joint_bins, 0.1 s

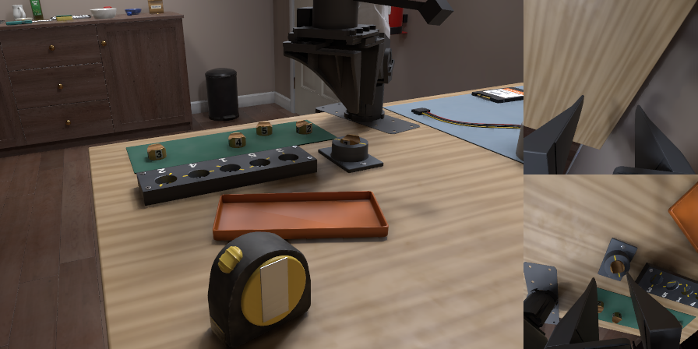R joints 33 -18 128 70 91 100, 203 -159 882, 1 -1 -100, 92 38 0, 44. L joints 0 25 77 79 89 3, 395 294 911, -1 -2 -100, -5 100 -2, 75. Camera 615 268 1035, -47 -79 -40, -85 53 -4

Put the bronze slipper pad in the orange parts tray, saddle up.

123 131 132 120 127 123 129 128 128 128 128 128 128 255
